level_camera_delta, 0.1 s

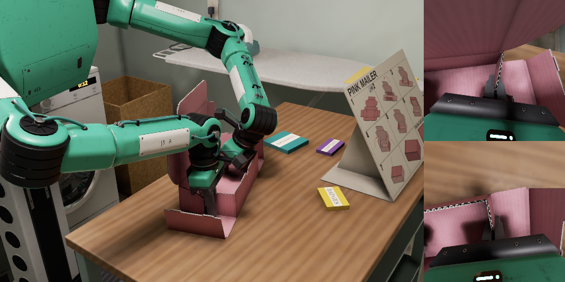R -26 617 885, 8 100 -3, -33 0 -95, 3. L 2 615 1089, -46 82 35, 59 -1 81, 3. Base. Camera 633, -2 44 90, 100 5 0

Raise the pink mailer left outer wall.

R500505500500499500540 L498516501500500502502 B500500500
